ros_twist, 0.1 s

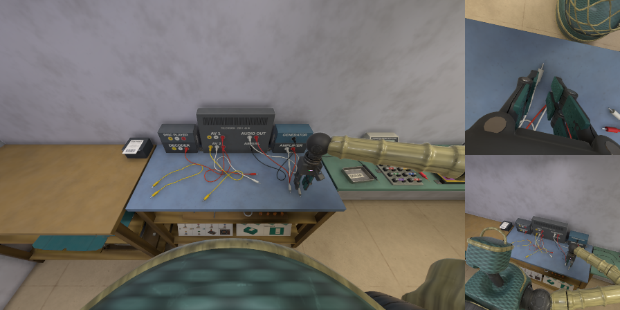R 542 -325 65, -9 0 -100, 10 99 -1, 26. Base. Head 0 46. Camera 131 -1 684, 70 0 -72, 0 -100 0

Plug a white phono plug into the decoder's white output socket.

twist: {linear: {x: 0.002, y: 0.056, z: -0.003}, angular: {x: -0.01, y: 0.00, z: -0.08}}
gripper: {position: 0.026}
cmd_vel: {linear: {x: 0.000, y: 0.000}, angular: {z: 0.00}}
head: {pan: 0.00, tilt: 0.00}
